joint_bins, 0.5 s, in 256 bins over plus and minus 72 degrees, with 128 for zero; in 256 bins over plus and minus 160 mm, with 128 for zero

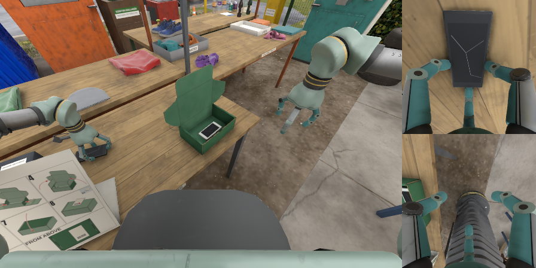R joints 110 55 -106 104 -113 107 -7, 475 -320 1000, 0 0 -100, -94 -34 0, 93, tips 0 -54 146, 48 27 146, -47 27 146. L joints 93 63 -119 84 -107 77 49, 478 477 814, 0 0 -100, 62 78 0, 68, tips 0 41 146, 40 -23 146, -34 -20 145. Torso joints 347. Base. Head 0 50. Camera 101 -1 1378, 64 0 -77, 0 -100 0

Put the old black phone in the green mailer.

128 128 128 129 128 128 128 167 128 128 128 128 128 128 128 128 128 137 131 128 134 125 138 127 85 128 128 128 128 129 128 129 128 128 128 128 128 128 128 128
